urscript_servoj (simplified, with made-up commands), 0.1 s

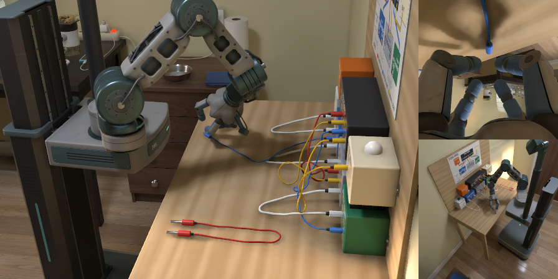R joints 58 -86 40 114 -52 32 -129, 281 197 844, -54 46 -70, -84 -22 50, 34, tips 0 -27 157, 26 0 158, 0 27 157, -27 0 157. Torso joints 553. Base. Camera 676 -1212 1551, -24 85 -47, 97 25 -5
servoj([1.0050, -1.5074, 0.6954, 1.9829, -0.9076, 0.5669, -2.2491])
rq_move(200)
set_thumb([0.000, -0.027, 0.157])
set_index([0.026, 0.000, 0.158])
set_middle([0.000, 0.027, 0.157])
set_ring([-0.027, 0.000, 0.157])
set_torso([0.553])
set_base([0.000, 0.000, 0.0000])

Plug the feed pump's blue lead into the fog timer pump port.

servoj([0.9921, -1.5073, 0.7629, 1.9802, -0.9184, 0.5194, -2.2739])
rq_move(218)
set_thumb([0.000, -0.020, 0.155])
set_index([0.017, 0.000, 0.154])
set_middle([0.000, 0.018, 0.154])
set_ring([-0.018, 0.000, 0.154])
set_base([0.000, 0.000, -0.0002])
